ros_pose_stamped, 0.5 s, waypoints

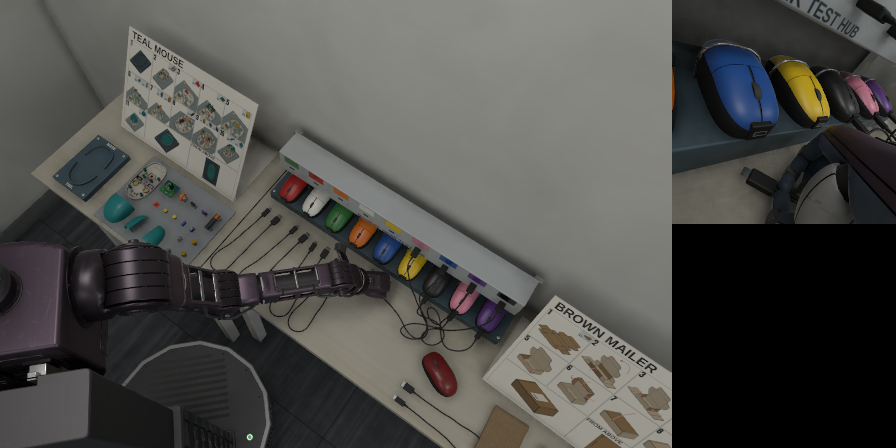R 184 -594 -3, 18 -3 -98, -15 -99 0, 0, tips 15 33 90, 16 44 92, 6 36 60, -8 34 53, -18 33 49. Base. Camera -248 -398 1293, 43 -9 -90, -16 -99 2
pose: {position: {x: 0.1837, y: -0.5941, z: -0.0030}, orientation: {x: 0.993, y: -0.074, z: 0.089, w: 0.007}}
gripper: {position: 0.0000}
thumb: {thumb_x: 0.0149, thumb_y: 0.0327, thumb_z: 0.0901}
index: {index_x: 0.0160, index_y: 0.0437, index_z: 0.0915}
middle: {middle_x: 0.0055, middle_y: 0.0365, middle_z: 0.0603}
ring: {ring_x: -0.0083, ring_y: 0.0336, ring_z: 0.0532}
little: {little_x: -0.0180, little_y: 0.0331, little_z: 0.0486}
base: {forward: 0.0000, left: 0.0000, turn_left: 0.000}

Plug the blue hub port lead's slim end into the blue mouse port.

pose: {position: {x: 0.1857, y: -0.5949, z: -0.0028}, orientation: {x: 0.975, y: -0.072, z: 0.208, w: 0.016}}
thumb: {thumb_x: 0.0148, thumb_y: 0.0374, thumb_z: 0.0880}
index: {index_x: 0.0170, index_y: 0.0388, index_z: 0.0885}
middle: {middle_x: 0.0056, middle_y: 0.0365, middle_z: 0.0557}
ring: {ring_x: -0.0082, ring_y: 0.0335, ring_z: 0.0497}
little: {little_x: -0.0175, little_y: 0.0331, little_z: 0.0456}
base: {forward: 0.0001, left: -0.0001, turn_left: 0.000}
